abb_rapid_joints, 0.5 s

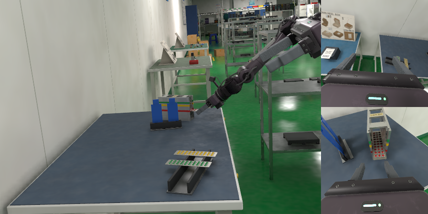R joints 41 91 -84 85 3 -15 -72, 492 -659 56, 71 -37 -60, -46 -89 0, 58. L joints -35 72 76 141 -71 -5 -61, 452 317 401, 85 -18 -49, -18 -98 6, 110. Torso joints 731. Base. Camera 693 1102 502, 0 -97 -23, -100 2 -8
T_ROB_R: MoveAbsJ [40.7,91.3,-83.9,85.3,2.9,-15.5,-72.4], vmax, fine, tool0;
T_ROB_R: g_MoveTo 58.0;
T_ROB_L: MoveAbsJ [-35.1,72.3,76.1,141.2,-70.8,-4.8,-61.2], vmax, fine, tool0;
T_ROB_L: g_MoveTo 110.0;
Set_torso [731.4];
Set_base [0.0,0.0,0.0];

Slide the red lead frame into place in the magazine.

T_ROB_R: MoveAbsJ [43.8,83.7,-80.0,75.5,-3.3,-13.2,-74.5], vmax, fine, tool0;
T_ROB_L: MoveAbsJ [-35.1,72.2,76.2,141.3,-70.9,-4.7,-61.1], vmax, fine, tool0;
